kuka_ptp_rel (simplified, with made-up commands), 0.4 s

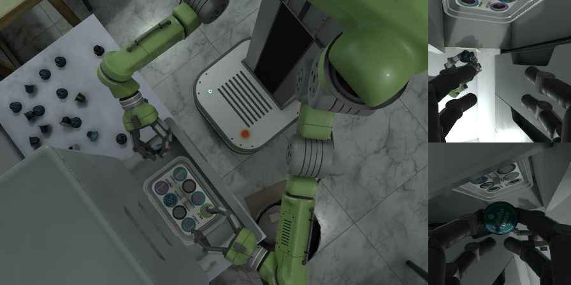R joints -3 -23 37 90 88 -99 -114, 453 33 166, 22 85 -49, -91 35 21, 23, tips 18 -19 147, 18 20 147, -18 12 145, -18 -13 145. L joints 44 -14 75 22 125 -143 -139, 469 265 196, 32 -90 -30, 94 33 3, 54, tips 19 35 147, 18 -34 147, -18 -35 147, -18 35 147. Torso joints 722. Base. Camera 371 178 1230, -5 -6 -100, -78 63 0

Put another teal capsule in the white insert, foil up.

R: PTP_REL {A1 -10.41, A2 1.03, A3 5.01, A4 -0.77, A5 -17.78, A6 -1.93, A7 20.44}
R: GRIP(7.9)
L: PTP_REL {A1 8.25, A2 4.69, A3 -0.84, A4 -3.11, A5 0.08, A6 -4.69, A7 3.49}
L: GRIP(53.9)
